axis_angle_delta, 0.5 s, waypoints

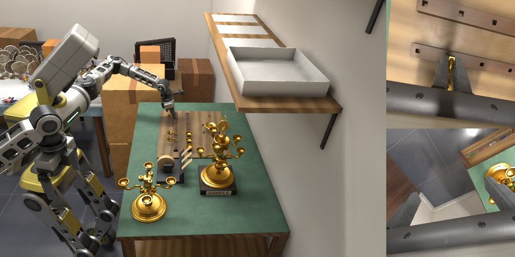R 279 -319 348, 0 0 -100, 0 100 0, 110. L 376 545 37, 29 7 -95, 26 -97 0, 9. Base. Camera 735 -818 966, -14 80 -58, 98 21 5

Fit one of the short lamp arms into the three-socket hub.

right position: 0.0 0.0 0.0
left position: 0.0 -0.9 3.1; rotation: -0.80 0.47 -0.37 0.3; gripper: 0.0
base: 0.0 0.0 0.0
